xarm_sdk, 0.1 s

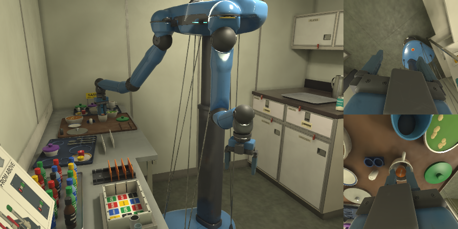R 217 -761 946, 0 0 -100, -100 5 0, 29. L 246 453 960, 0 0 -100, 34 -94 0, 94. Base. Camera 1083 988 1445, -64 -72 -26, -75 67 -1
right.set_servo_cartesian([216.7, -761.2, 945.7, 180.0, -0.2, -92.9])
right.set_gripper_position(263)
left.set_servo_cartesian([246.3, 453.0, 960.2, 180.0, 0.1, 20.0])
left.set_gripper_position(850)
base.move(0.0, 0.0, 0.0)

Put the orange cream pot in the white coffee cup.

right.set_servo_cartesian([216.8, -761.3, 941.3, 180.0, -0.2, -92.9])
right.set_gripper_position(241)
left.set_servo_cartesian([246.3, 452.8, 960.3, 179.9, 0.1, 20.0])
base.move(0.1, -0.2, 0.0)
